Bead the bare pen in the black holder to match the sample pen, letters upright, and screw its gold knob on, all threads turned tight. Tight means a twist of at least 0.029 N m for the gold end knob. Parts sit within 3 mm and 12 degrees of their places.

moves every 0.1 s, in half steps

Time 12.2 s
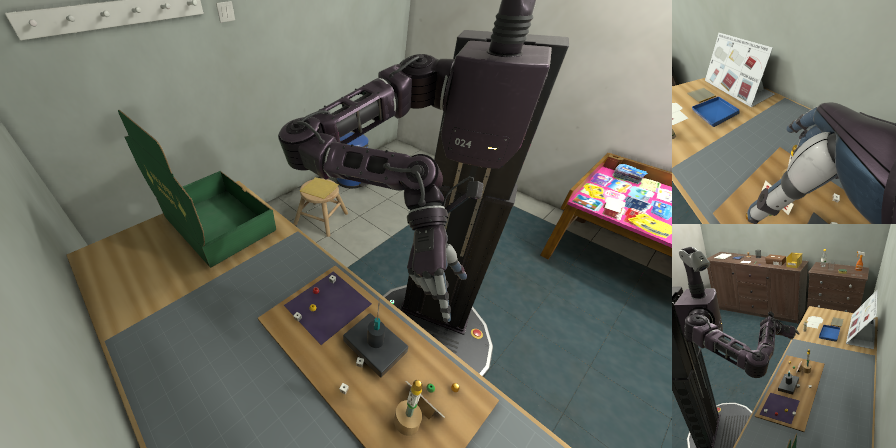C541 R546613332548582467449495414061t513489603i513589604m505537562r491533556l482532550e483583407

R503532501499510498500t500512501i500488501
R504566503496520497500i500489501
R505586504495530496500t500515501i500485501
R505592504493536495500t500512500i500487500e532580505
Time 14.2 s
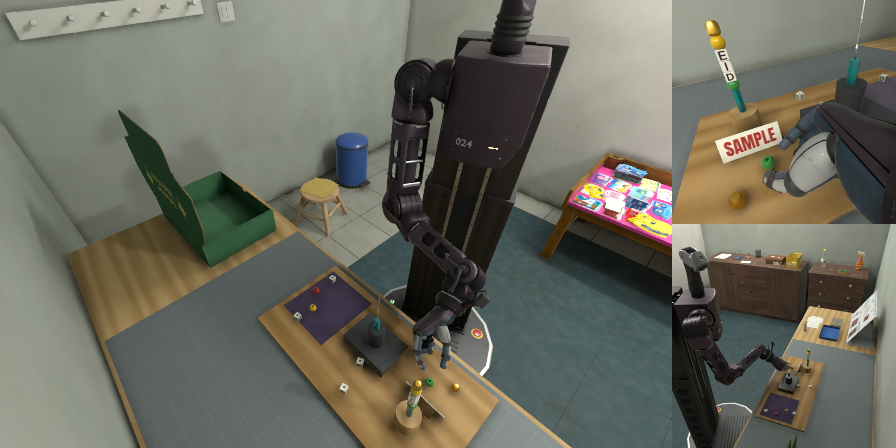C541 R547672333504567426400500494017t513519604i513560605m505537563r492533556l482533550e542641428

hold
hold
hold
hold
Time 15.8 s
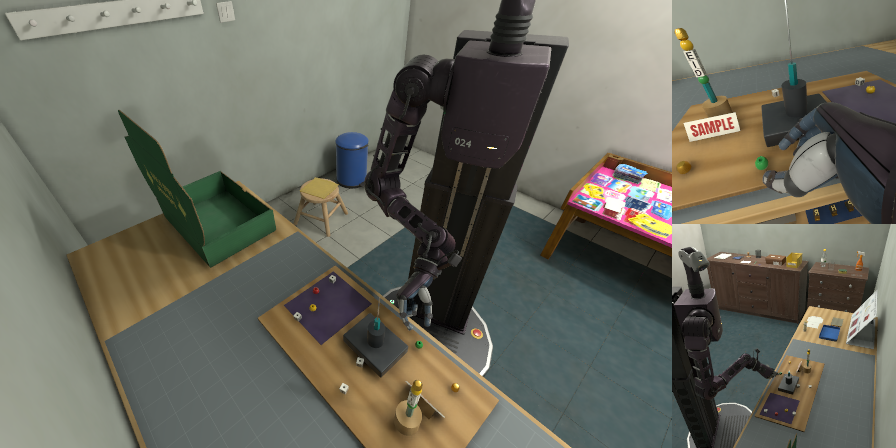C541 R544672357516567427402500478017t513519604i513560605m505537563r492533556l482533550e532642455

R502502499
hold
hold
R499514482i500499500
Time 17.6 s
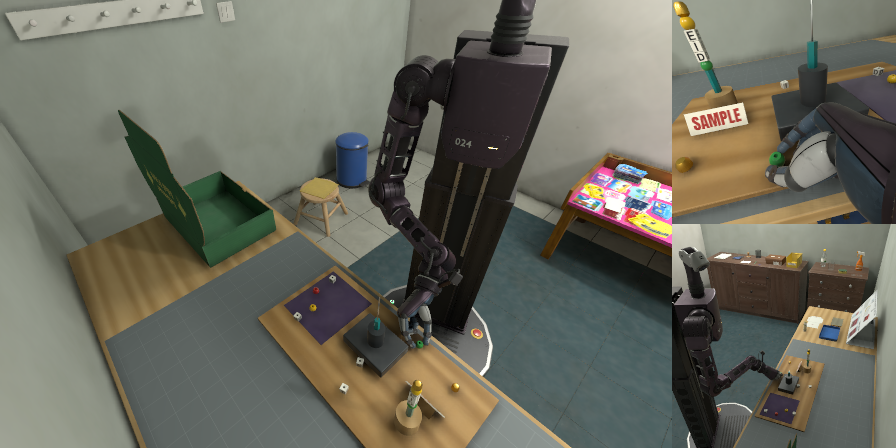C541 R544678349516567427402500478007t513525604i513554605m505536562r492533556l482533550e534643448

Rt499504500i500495500
Rt500503499i501497499
Rt500507498i501493498m500500497r500500498l501500498
hold
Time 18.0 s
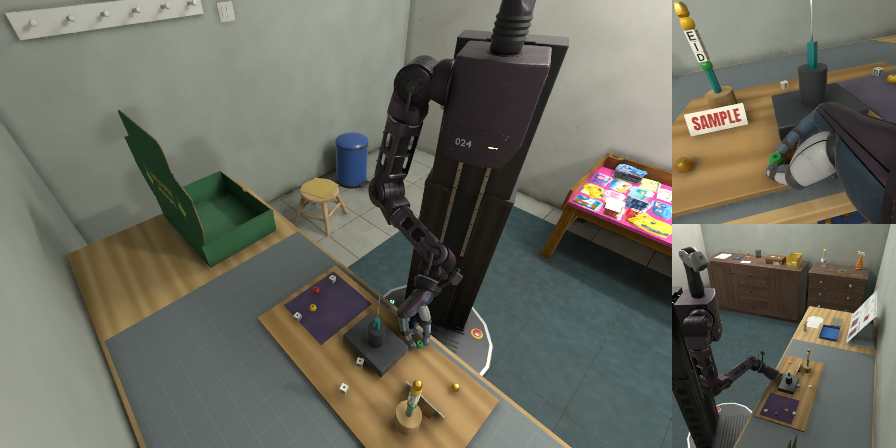C541 R544678349516567427402500478005t513526605i513553605m505537562r492533555l482533550e534643448

R502484499t501509498i501492498r500500497e490498499
R500456500500498500500m500500497l500500498
R496428500500494500500r500500498l500500498
R490410499500486500500m500500497r500500498
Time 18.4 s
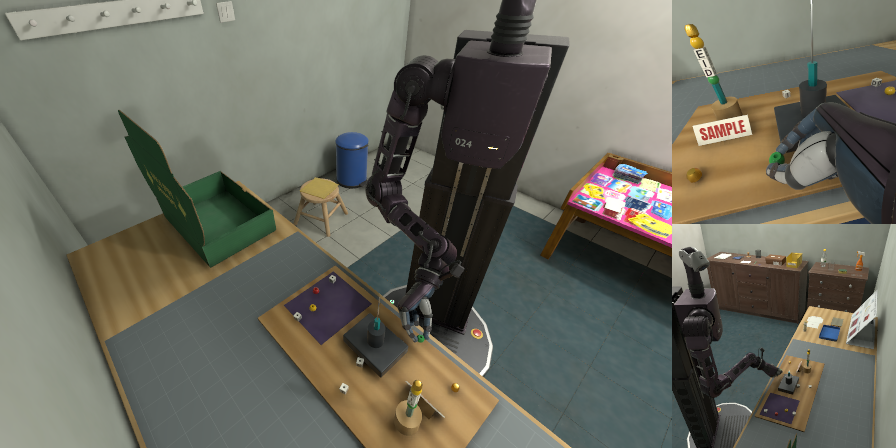C541 R544670349518567428403500476004t513527605i513552605m505537558r492533552l482533547e532642448

R486402499500480500500t500507498i501493498m500500497r500500498l500500498
R484398500500478500500t500508498i501492498r500500498e463492500
R482398501500476500500m500500498r500501498l500501498e477494499
R479400500500476500500
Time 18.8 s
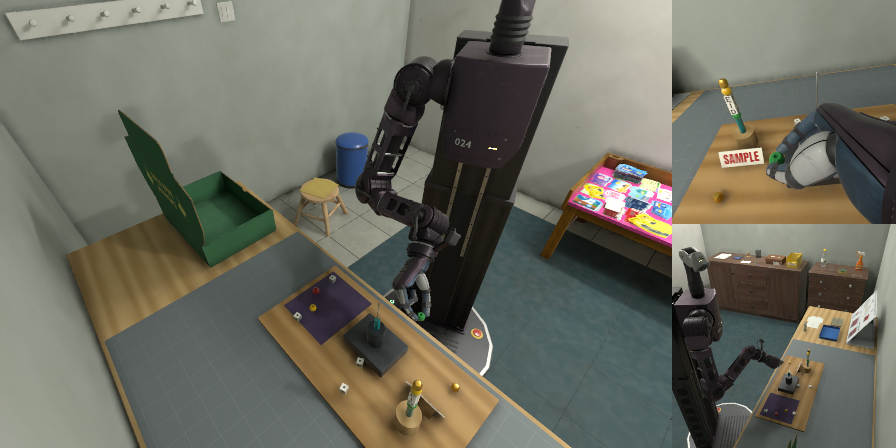C541 R540649350529567432408500462004t513527605i513552605m505537555r492533550l482533545e524641448

R465406503498474501500m500501499
R444420506500472500500t501507498i501493498r500501499
R424444511500470500500t501508498
R411468513500470500500
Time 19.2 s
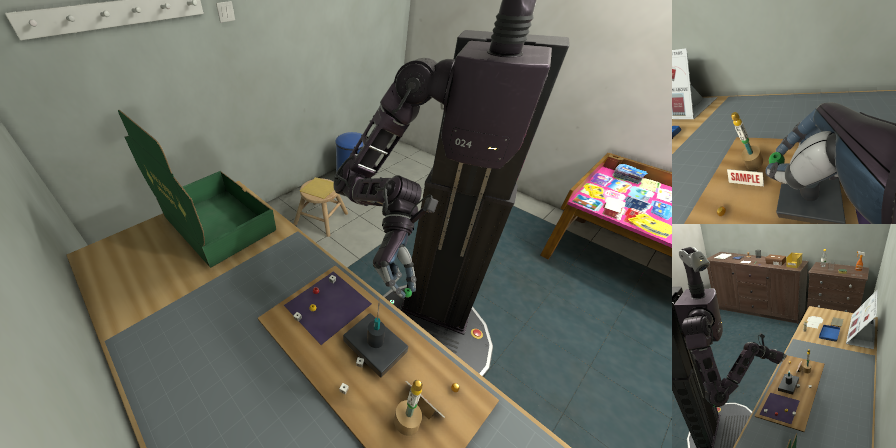C541 R529632351542567439417500444005t513527605i513552605m505538554r492535549l482534544e506632448

R416486513500474500500t500507498i501494498r500501499e401418549
R430494510500480500500t500506498m500499501r500501500e425428542
R453498506500488500500t500505498i501495498e454450528
R479500503i501496499m500499502r500500502l500500501
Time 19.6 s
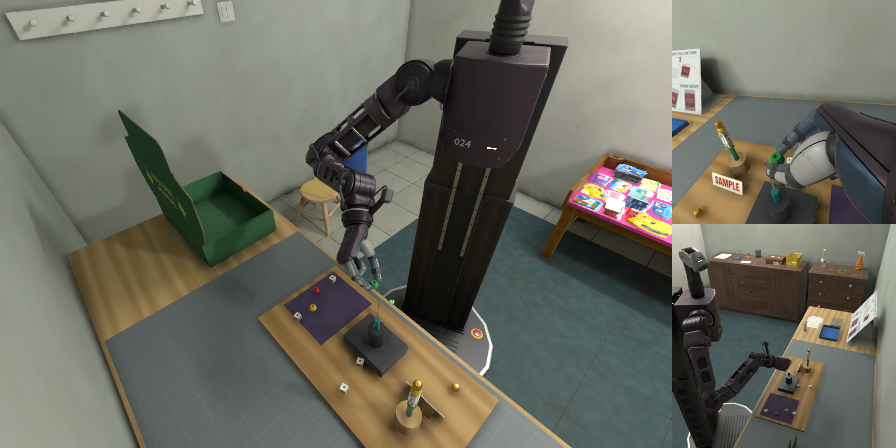C541 R515630354550567445427500432005t513527605i513552605m505537555r492536549l482534544e490618456

hold
hold
hold
hold
hold
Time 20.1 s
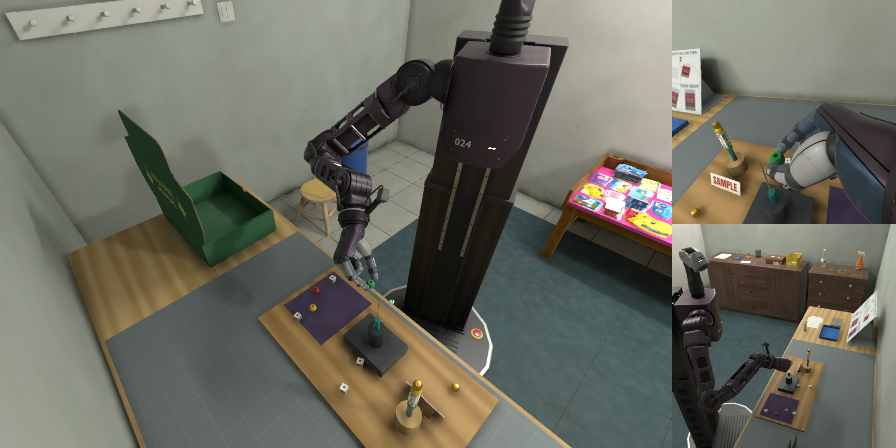C541 R514630354550567446427500432005t513527604i513553605m505537556r492535550l482534545e490617457

R504500500
hold
hold
hold
R515500482497500504500
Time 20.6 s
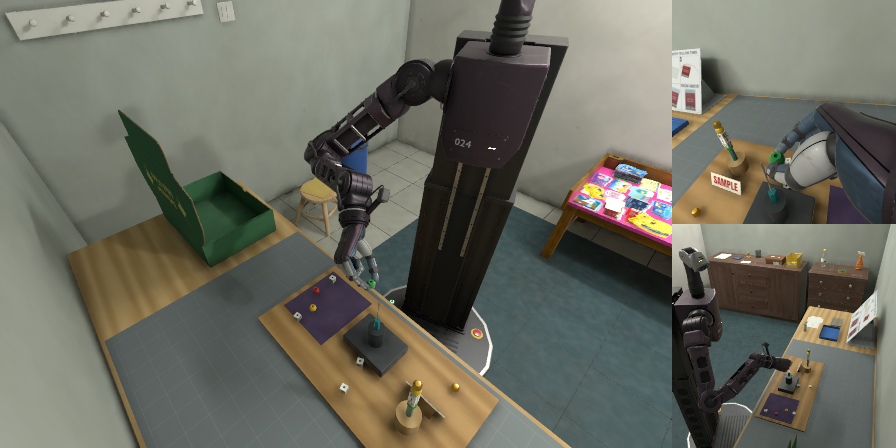C541 R514631354550567445427500432005t513527604i513553605m505537556r492535550l482534545e490618457

R528502468496500505500
R526510472497500504500
R515516485499500503500
R505520497
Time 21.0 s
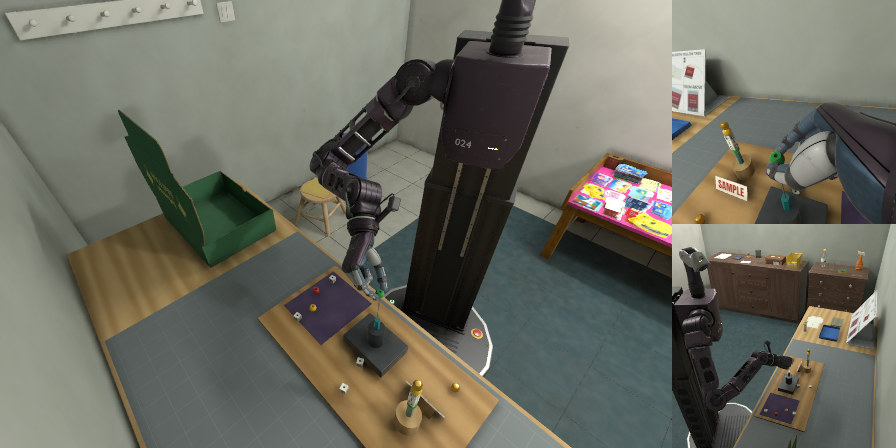C541 R518632349549567444427497432005t513527604i513553605m505537556r492535550l482534545e494623452

R503526501
R503544501
R502560499
R502566499
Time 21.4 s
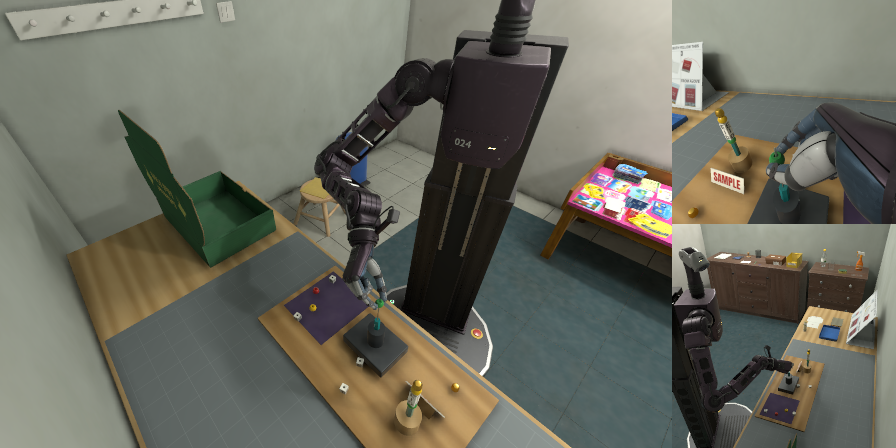C541 R518641349549567444427497432005t513527604i513553605m505537556r492535550l482534545e497625454

R502560499
R502548499
R502530499
R502514499
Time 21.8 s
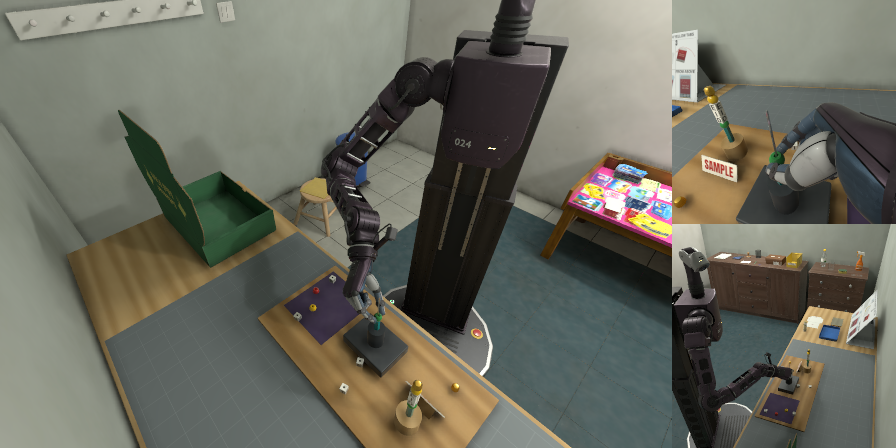C541 R518651349549567444427497432005t513527604i513553605m505537556r492535550l482534545e501628456

hold
hold
hold
Rt500502499i500497499
R502498499t501500500i500499500
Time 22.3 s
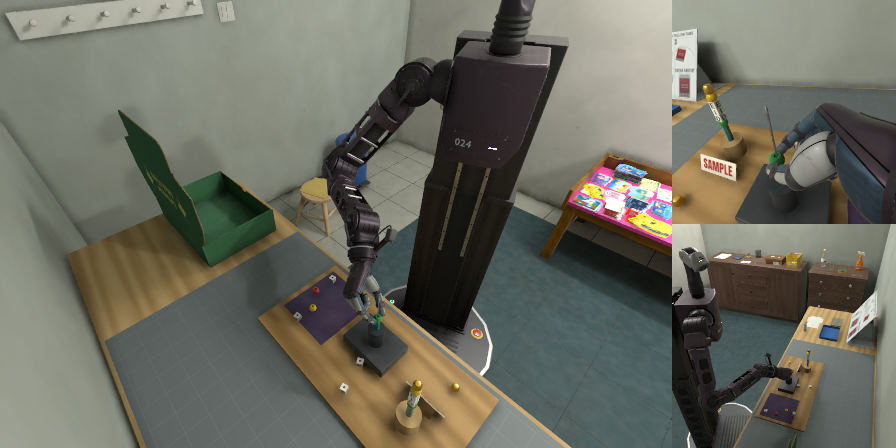C541 R518652349549567444427497432005t513527604i513553605m505537556r492535550l482534545e501628456

R502496499t500498500i500502500
Rt500496500i500505500
R502496499t499493500i500507500m500500502r500500501l500500501
R497496504m500499503r500499503
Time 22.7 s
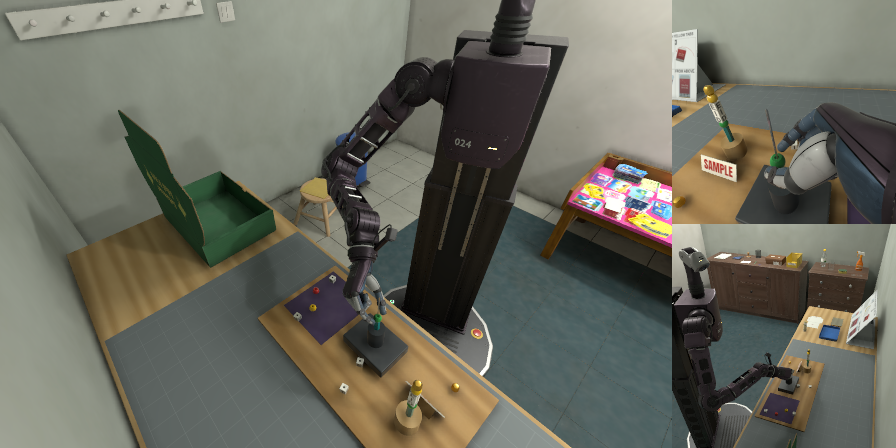C541 R518651349548567444427497432013t513522604i513558606m505537557r492535551l482534546e501628456

R481492520m500500504r500498503l500500501e476476523
R461486538500498500500m500500504r500498503l500500501
R439484546500494500500r500500502l500500501
R421484544503490501500i499500500r500500502l500500501
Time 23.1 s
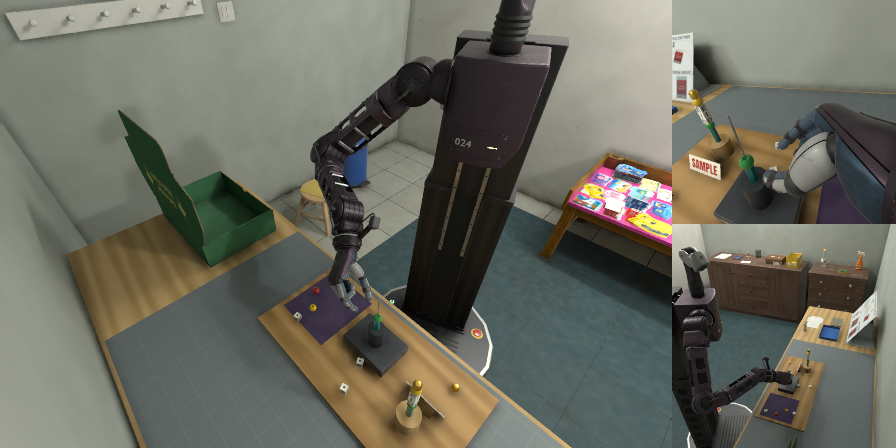C541 R508649357550567446429497430017t513519604i513561606m505536562r492534554l482534547e493620462

R411482538503486501500l501499503
R409482535504486500500m500500501
R419484532504488500500i500499500
R431486527502490499500
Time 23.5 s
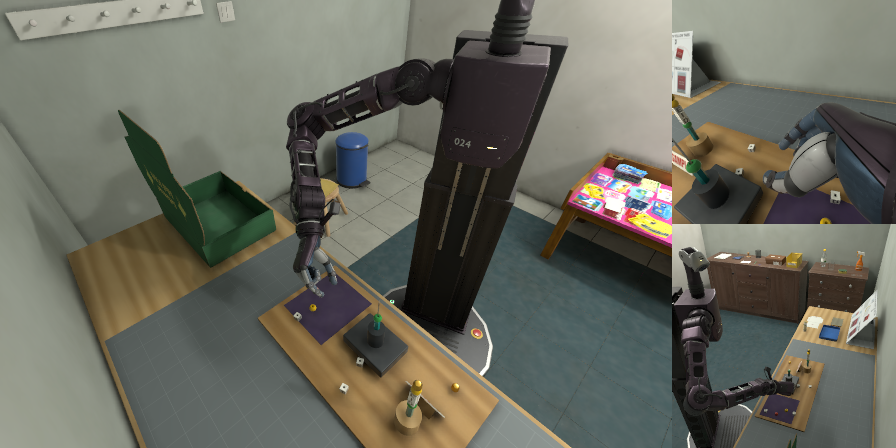C541 R490645364555569453436499423017t513519604i513560606m506536562r492534555l482533550e479598467

R442490523502490499500
R452496520
R459502516501498502500
R469508515503498501500e499494503
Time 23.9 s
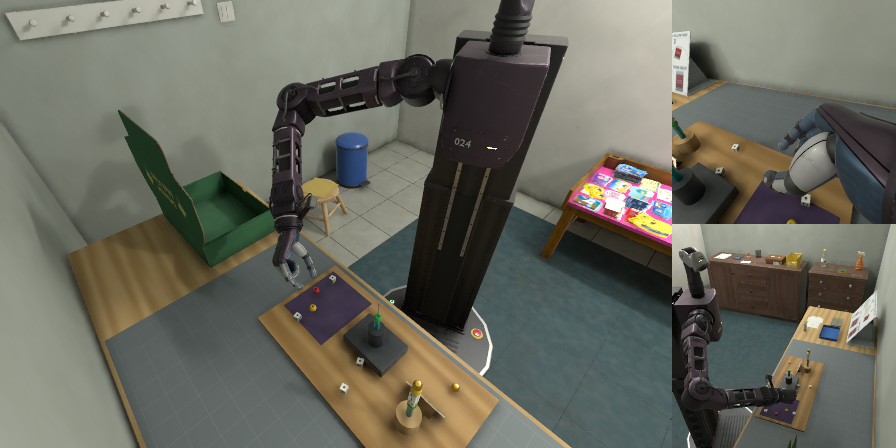C541 R480645368556569455438499421016t513519604i513560606m506536562r492534555l482533550e474585466

R475508512502496499500e504510507
R476506511500494500500
R472518511500494500500
R466548512500494500500
